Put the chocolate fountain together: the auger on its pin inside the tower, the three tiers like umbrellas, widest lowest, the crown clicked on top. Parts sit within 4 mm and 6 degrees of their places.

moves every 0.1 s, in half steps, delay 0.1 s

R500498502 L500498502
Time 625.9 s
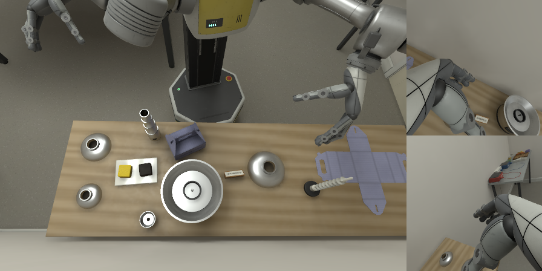C568 R402619364518558421402501478104t509490633i525612635m507613635r489613631e468579348 L569621310426564481450466579104t509510633i525388635m507387635r489387631e647624393

Li499500500m500502500
Li497500500m499521498r499511501
Li494500500m498547484r499545493
Li493500500m500559458r500564468
Lm501543453r501555443
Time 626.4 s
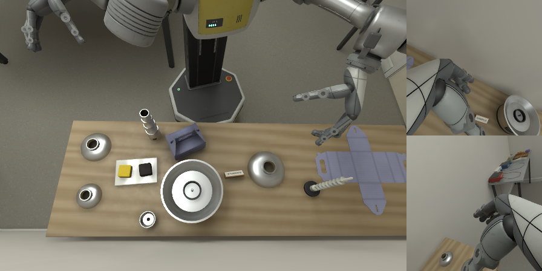C568 R402619364518559421402501478104t509490633i525612635m507613635r489613631e468579348 L569621310426565481449465579089t509510633i521388635m505422627r488416630e646624393

Li497500500m502519466r502526449
Lm501504486
Lm500501493r500500492
Lt500498501i499503501m500500495r500500497
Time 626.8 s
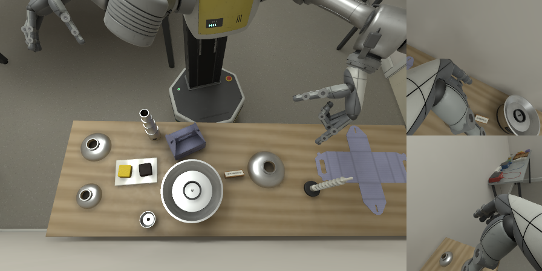C568 R402619364518559421402501478104t509490633i525612635m507613635r489613631e468579348 L569621310426565481449465579073t509510633i516388634m507453585r489456573e646624393

L506502502t501494501i500507501
L516508501498498500500t501491501i500510501
L532522498496496500500t501490500i500510500
R502498504 L550536496492494498500i500510500
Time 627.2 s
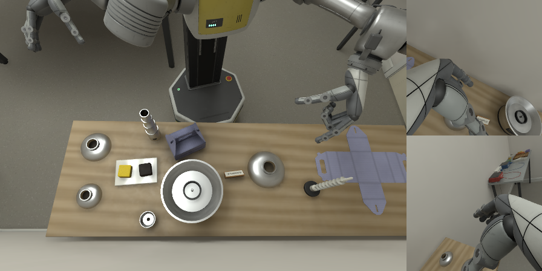C568 R402619364518559421402501478104t509490633i525612635m507613635r489613631e468579348 L572622309426564480449466579063t510504634i516397636m507453581r489456571e647624394

L566548495488492497500i500510500
L578558496484488497500t500498499i500511500
L584564494482484497500t501495500i500511500
L585568490480482495500t502491500i500511500
